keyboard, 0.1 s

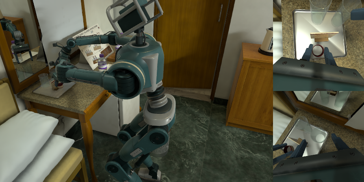R -581 697 1473, -59 78 -19, -32 -1 95, 85. L -528 754 1322, -40 87 30, 59 -1 80, 39. Base. Camera 1580, 0 53 85, 100 0 0

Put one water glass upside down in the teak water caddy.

R> a4 f8 s1 L> x4
